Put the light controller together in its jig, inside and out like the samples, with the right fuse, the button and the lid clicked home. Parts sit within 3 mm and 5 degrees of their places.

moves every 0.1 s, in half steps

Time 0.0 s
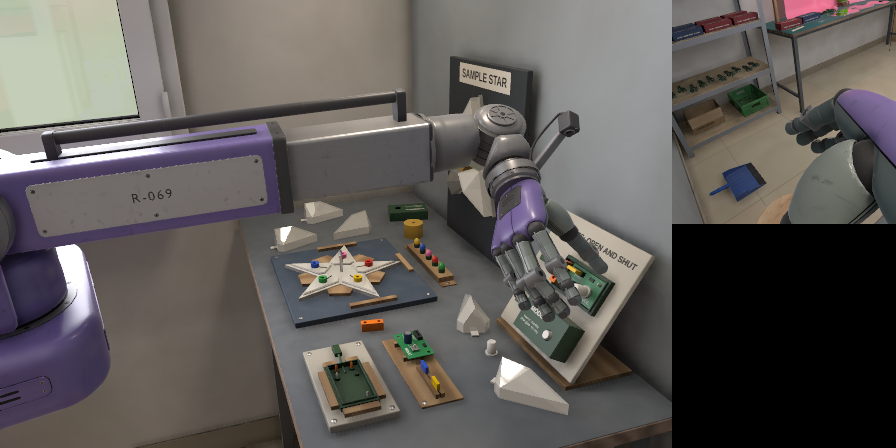C523 R562577385556568452440494420093t515490622i521603619m504605623r487605619l472601598e524548426

R498498499
Rm500499500
Ri498500500m500485501r500493502l500498501
Ri496500500m500461494r500464501l501481507
Ri495500500m501443477r501442485l504457503
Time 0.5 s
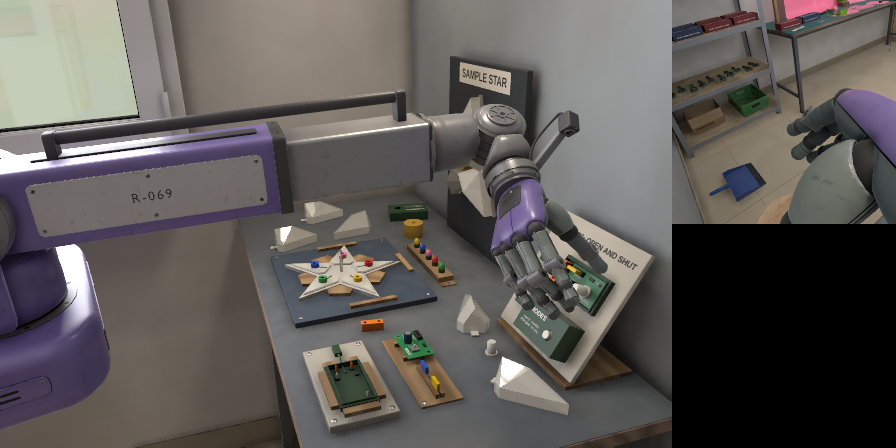C523 R562577385556568452440493420085t515490622i518603619m504577621r487582623l472590604e524548427

Rm502450466r503440464l509440482
Rm502472471r504463462l509453467
Rm501490484r503485473l507476471
Rm501497494r501496488l502494488
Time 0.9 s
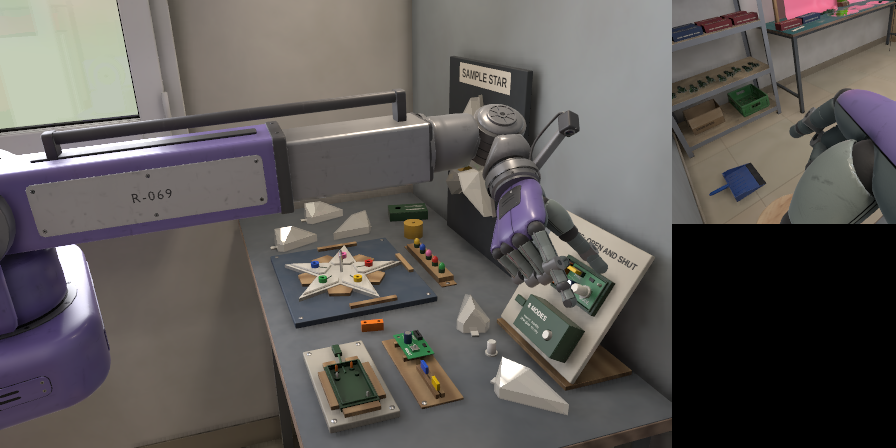C523 R562577385556568452440493420065t515490622i516603619m506537588r491532582l481534575e524548427

Rr500499495l501499498
Rl501499497 B501504500
Rr500500498 B502516500
B503531501
